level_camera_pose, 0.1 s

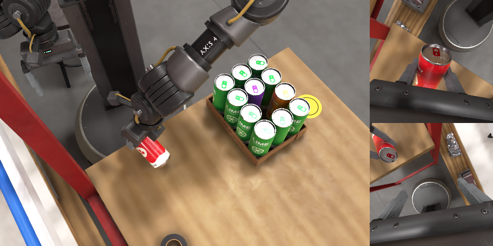R -312 771 488, 10 95 -31, -95 0 -32, 110. L -143 876 390, -29 96 5, 60 13 79, 52. Camera 1754, -3 90 44, 100 3 0
R422693372510595469405500468110 L464719348471596505560513579052

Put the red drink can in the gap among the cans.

L465717346458590510553515584046
